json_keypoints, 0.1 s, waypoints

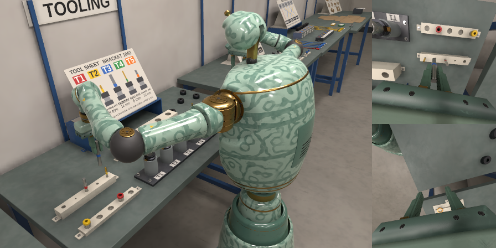R 371 -459 1068, 1 0 -100, 100 -4 1, 54. L 450 454 1018, 1 1 -100, 12 99 1, 13. Base. Camera -358 976 1602, 53 -69 -48, -80 -59 -4
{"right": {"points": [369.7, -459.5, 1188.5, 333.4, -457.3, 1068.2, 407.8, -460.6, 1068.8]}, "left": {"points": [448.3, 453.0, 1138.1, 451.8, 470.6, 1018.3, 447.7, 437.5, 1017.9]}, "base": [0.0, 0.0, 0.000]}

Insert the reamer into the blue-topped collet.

{"right": {"points": [370.4, -459.2, 1188.6, 334.0, -456.6, 1068.4, 408.4, -460.6, 1068.8]}, "left": {"points": [431.5, 373.6, 1153.3, 432.9, 384.4, 1033.4, 430.4, 364.6, 1033.3]}, "base": [0.3, 0.0, -0.001]}
